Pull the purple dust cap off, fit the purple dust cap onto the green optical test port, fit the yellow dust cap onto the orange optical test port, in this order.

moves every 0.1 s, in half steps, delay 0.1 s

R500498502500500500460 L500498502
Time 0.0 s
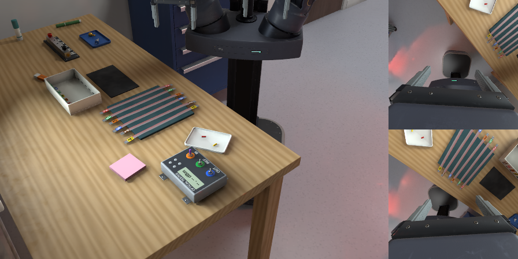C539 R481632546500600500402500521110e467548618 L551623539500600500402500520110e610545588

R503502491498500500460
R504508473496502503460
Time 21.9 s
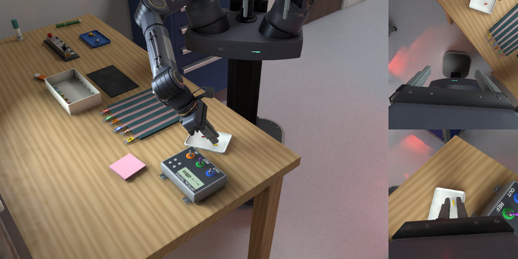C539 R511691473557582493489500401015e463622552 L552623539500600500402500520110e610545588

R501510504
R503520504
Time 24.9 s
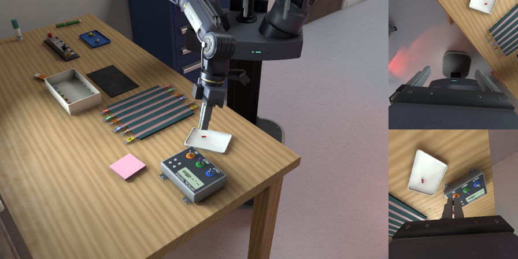C539 R500671462471591470530479407004e490597550 L552623539500600500402500520110e610545588

R474508478493486564500
R474514478495488563500
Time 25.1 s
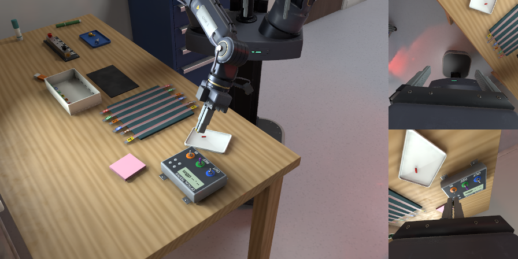C539 R497671459453582466538485409004e498599549 L552623539500600500402500520110e610545588

R475520479496490557500
R479524483497492549500
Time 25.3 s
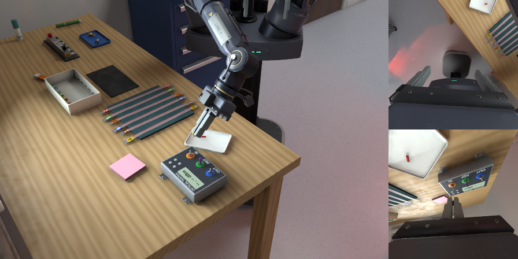C539 R494673457438570464544492411004e505605547 L552623539500600500402500520110e610545588

R484530490499494535500
R493534495499498522500
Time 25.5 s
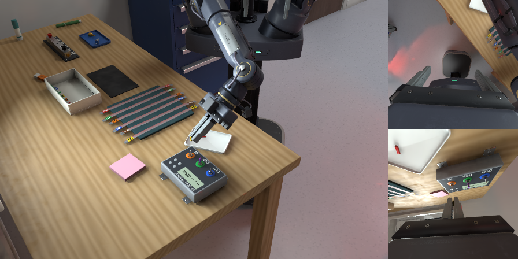C539 R493676455430561462547498412004e509612546 L552623539500600500402500520110e610546588

R494530499
R498524502
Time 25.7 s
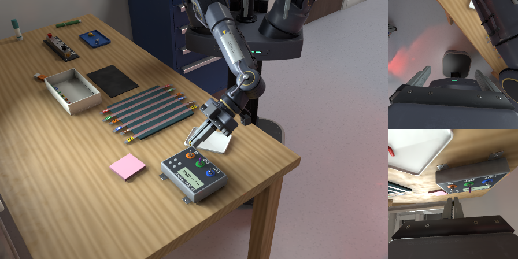C539 R493679455428558462547500412004e511614546 L552623539500600500402500520110e610545588

hold
R498504502
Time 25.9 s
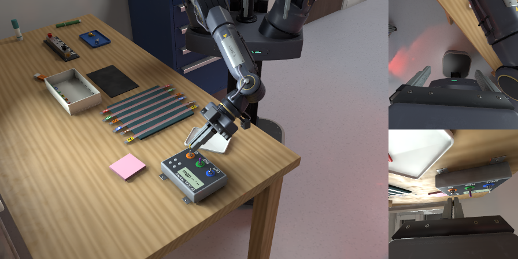C539 R492681455428557462547500412004e511617546 L552623539500600500402500520110e610545588

R498500502
hold
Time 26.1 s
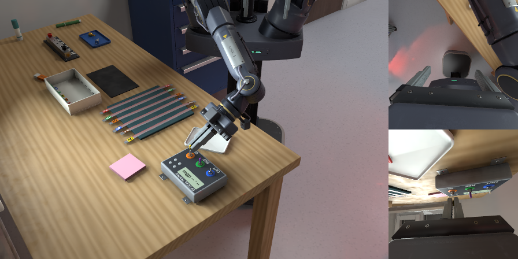C539 R492682455428557462547500412004e511617546 L552623539500600500402500520110e610545588

hold
R498500502
R499504504
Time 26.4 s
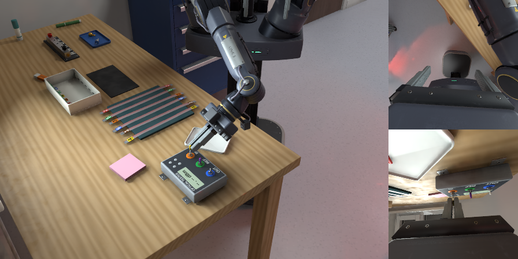C539 R492682455428557462547500412004e511618546 L552623539500600500402500520110e610545588

R499506504
R498506502
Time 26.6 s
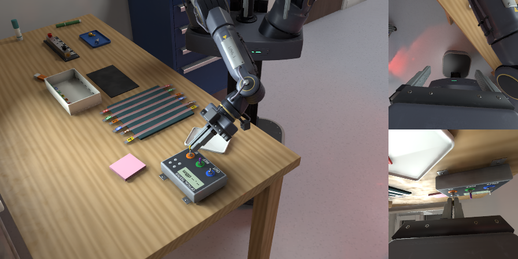C539 R492682455428557462547500412004e511618546 L552623539500600500402500520110e610545588

R498506502
R500506502
